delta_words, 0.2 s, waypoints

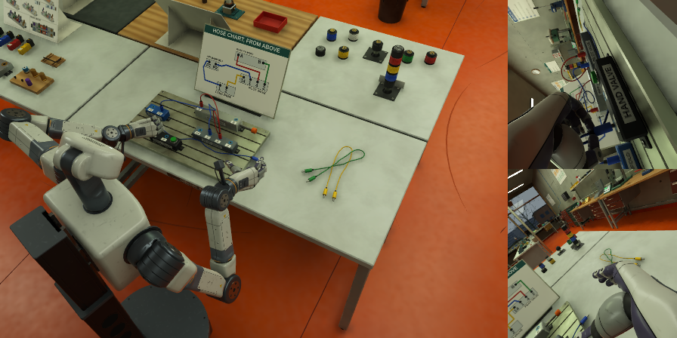R -75 1165 952, -10 38 92, 99 6 9, 96, tips 15 -12 123, 21 106 124, 4 106 125, -13 107 122, -28 104 102. L -456 1310 1285, 19 43 88, -98 8 17, 0, tips 17 -34 106, 19 -56 108, 6 -43 74, -10 -40 66, -22 -39 59. Base. Camera 1400, -3 78 62, 100 4 0

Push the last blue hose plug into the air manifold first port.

R right 0 L down 1 close 1t502484491i503513491m500500498r500500497l501500498 B500500500
